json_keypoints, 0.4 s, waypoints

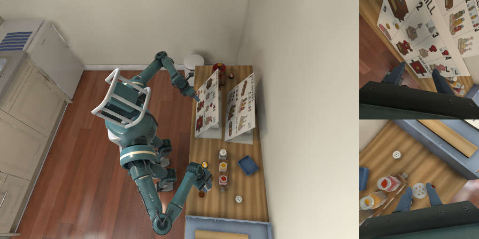R 376 -375 951, 26 -34 -90, -78 -63 1, 37. L 419 160 1103, 42 -7 -90, 41 -87 27, 70. Base. Camera 296 -589 2192, 0 49 -87, 98 -18 -10
{"right": {"points": [344.6, -334.4, 1059.8, 398.7, -357.2, 951.3, 354.1, -392.9, 951.6]}, "left": {"points": [368.0, 169.3, 1210.9, 437.4, 121.4, 1114.5, 400.4, 199.4, 1090.6]}, "base": [0.0, 0.0, 0.000]}

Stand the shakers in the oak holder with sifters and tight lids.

{"right": {"points": [396.7, -293.7, 1072.6, 445.0, -313.2, 964.0, 434.3, -330.3, 964.2]}, "left": {"points": [368.1, 169.4, 1210.9, 437.5, 121.4, 1114.6, 400.5, 199.4, 1090.7]}}
